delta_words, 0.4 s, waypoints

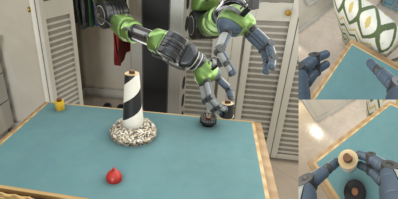R 224 405 800, 46 71 -54, -77 0 -64, 29, tips 0 -24 144, 12 22 146, -12 23 146. L 218 225 630, 19 71 -68, -96 0 -27, 72, tips 0 45 145, 12 -44 147, -12 -44 147. Base. Camera 499, 0 43 90, 100 0 0

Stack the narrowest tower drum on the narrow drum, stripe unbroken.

R left 127 up 104 near 26 cw 2 tipleft 1 close 15t500519493i500485495m500484495 L right 0 open 1t500500500i500499500m500500500
